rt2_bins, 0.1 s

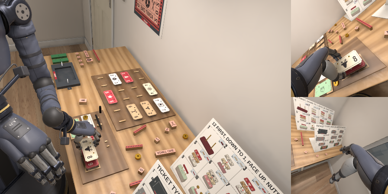R 572 -214 407, 0 0 -100, 100 0 0, 96, tips 15 -12 123, 21 106 124, 4 106 125, -13 107 122, -28 104 102. L 481 81 79, 1 3 -100, -67 -74 -3, 47, tips 14 -14 124, 23 -76 125, 6 -77 126, -10 -43 56, -22 -42 51. Base. Camera 880 -425 882, -24 73 -64, 92 39 10

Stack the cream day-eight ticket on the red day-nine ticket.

0 128 128 128 128 128 128 0 128 128 128 128 128 128 128 128 128 128 128 128 128 128 128 128 128 124 128 128 128 168 128 128 128 128 128 128 128 128 128 128 128 128 128 128 128 128 128 128
